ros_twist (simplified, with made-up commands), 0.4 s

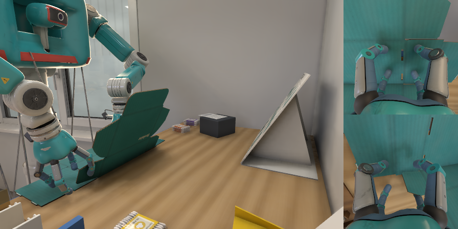R 359 -208 813, 5 31 -95, 83 52 21, 72, tips 0 -42 123, 42 0 123, 0 43 123, -41 0 123. L 334 66 795, 1 0 -100, -55 83 -1, 71, tips 0 45 123, 42 0 123, 0 -40 123, -45 0 123. Base. Camera 747 -558 1057, -33 92 -20, 94 33 -2

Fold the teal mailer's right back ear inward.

right_twist: {linear: {x: -0.086, y: 0.071, z: 0.002}, angular: {x: -0.03, y: 0.00, z: -0.01}}
right_gripper: {position: 0.070}
right_thumb: {thumb_x: 0.000, thumb_y: 0.000, thumb_z: 0.000}
right_index: {index_x: 0.000, index_y: 0.000, index_z: 0.000}
right_middle: {middle_x: 0.000, middle_y: 0.000, middle_z: 0.000}
right_ring: {ring_x: 0.000, ring_y: 0.000, ring_z: 0.000}
left_twist: {linear: {x: 0.000, y: 0.000, z: 0.000}, angular: {x: 0.00, y: 0.00, z: 0.00}}
left_gripper: {position: 0.070}
left_thumb: {thumb_x: 0.000, thumb_y: -0.005, thumb_z: -0.003}
left_index: {index_x: 0.000, index_y: 0.000, index_z: 0.000}
left_middle: {middle_x: 0.000, middle_y: 0.000, middle_z: 0.000}
left_ring: {ring_x: 0.005, ring_y: 0.000, ring_z: -0.002}
cmd_vel: {linear: {x: 0.000, y: 0.000}, angular: {z: 0.000}}
